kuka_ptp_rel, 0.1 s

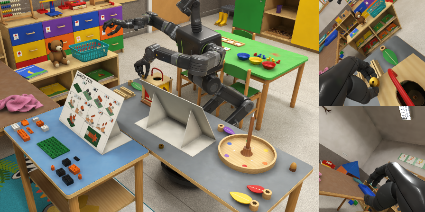R joints 138 85 -111 137 21 -70 79, 514 -375 1071, 73 -22 -64, 61 -19 77, 26, tips 15 26 124, 24 67 126, 6 67 126, -10 41 66, -21 40 60. L joints 115 39 -96 112 105 -52 -5, 441 28 907, 0 0 -100, -23 97 0, 17, tips 15 -31 124, 24 -64 125, 6 -62 124, -10 -43 56, -22 -41 51. Torso joints 172. Base. Camera 1268 1744 1812, -41 -76 -51, -88 47 2

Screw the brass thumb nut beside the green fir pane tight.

R: PTP_REL {A1 0.00, A2 0.05, A3 0.01, A4 0.05, A5 -0.01, A6 -0.01, A7 -0.01}
R: GRIP(26.2)
L: PTP_REL {A1 -2.47, A2 -2.05, A3 2.70, A4 -4.38, A5 5.30, A6 -5.64, A7 -13.12}
L: GRIP(1.3)
